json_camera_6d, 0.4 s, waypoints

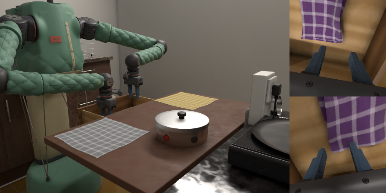R -201 123 1309, 2 96 26, 75 16 -64, 45. L -65 -1 1453, 2 96 26, -75 -16 64, 45. Base. Camera 1146, -2 -97 -26
{"right": {"position": [-0.201, 0.123, 1.309], "rotation": [0.658, -0.209, 0.723, 0.753, 0.163, -0.638], "gripper": 0.045}, "left": {"position": [-0.065, -0.001, 1.453], "rotation": [-0.658, 0.211, -0.723, -0.753, -0.159, 0.639], "gripper": 0.045}, "base": [0.000, 0.000, 0.000]}

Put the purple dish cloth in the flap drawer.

{"right": {"position": [-0.201, 0.133, 1.312], "rotation": [0.658, -0.208, 0.723, 0.752, 0.163, -0.638], "gripper": 0.045}, "left": {"position": [-0.063, 0.087, 1.477], "rotation": [-0.659, 0.209, -0.723, -0.752, -0.153, 0.641], "gripper": 0.045}, "base": [0.000, 0.000, 0.000]}
